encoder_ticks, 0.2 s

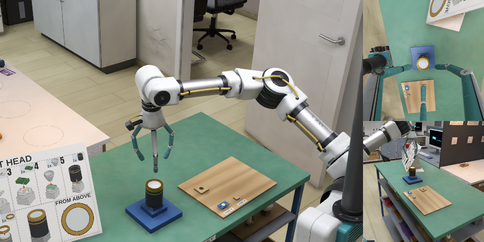R joints 123 3 -100 71 116 -96 104, 626 74 225, 1 -8 -100, 79 -61 5, 72, tips 0 -42 199, 36 22 199, -37 21 199. Torso joints 287. Base. Camera -358 993 1170, 59 -62 -51, -71 -71 4
3444,2081,914,2860,3371,961,3231,72,0,-42,199,36,22,199,-37,21,199,287,0,0,2048

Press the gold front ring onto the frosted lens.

3445,2079,916,2854,3372,956,3229,72,0,-42,199,36,22,199,-37,21,199,287,0,0,2048
